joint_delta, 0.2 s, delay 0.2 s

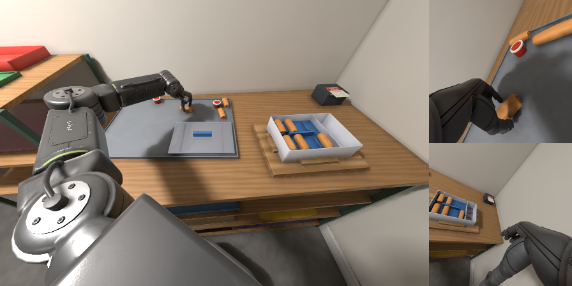R joints 15 132 18 107 -54 71 -154, 399 -316 389, 0 0 -100, 100 0 0, 81, tips 13 -10 103, 18 89 104, 3 90 105, -11 90 102, -24 88 86. L joints 89 73 -98 81 71 -48 20, 572 508 32, -1 14 -99, -99 -11 0, 23, tips 13 -15 105, 13 -64 106, 6 -37 62, -9 -34 56, -18 -33 50. Torso joints 620. Base. Head 33 48. Camera 118 43 468, 56 36 -75, 54 -84 0

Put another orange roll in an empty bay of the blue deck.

L498499500500499502501493t500493500i500507500m500500499r500500500l501500500 B500500500
